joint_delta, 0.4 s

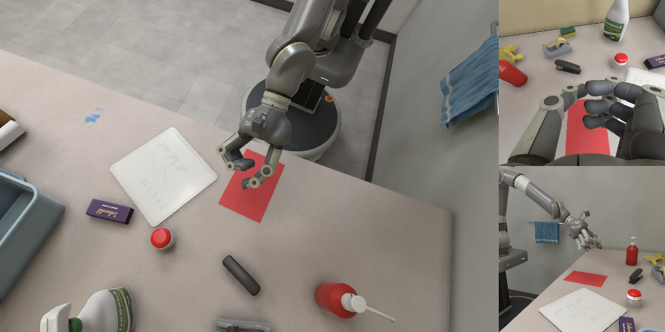R joints 1 10 3 114 33 6 61, 734 37 191, 79 8 -61, 0 -99 -13, 0, tips 0 0 175, 30 14 132, 0 14 132, -30 14 132. Torso joints 481. Camera 928 98 739, -38 -12 -92, -45 89 7

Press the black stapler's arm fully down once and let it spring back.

R332591355399429548651500t500500500i500500500m500500500r500500500
